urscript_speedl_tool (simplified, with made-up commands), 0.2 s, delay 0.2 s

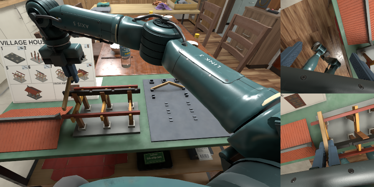R -239 290 387, 1 100 -1, 100 -1 3, 7. L -447 220 124, -1 100 0, 48 0 88, 110. Base. Head -26 43. Camera 498, 0 68 73, 100 0 0

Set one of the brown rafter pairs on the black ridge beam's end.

right: speedl(in_tool([-0.005, -0.028, 0.020, -0.03, -0.02, 0.00]), a=5)
right: rq_move(254)
left: speedl(in_tool([0.000, 0.000, 0.000, 0.00, 0.00, 0.00]), a=5)
left: rq_move(0)
set_base([0.000, 0.000, 0.00])
set_head([0.00, 0.00])
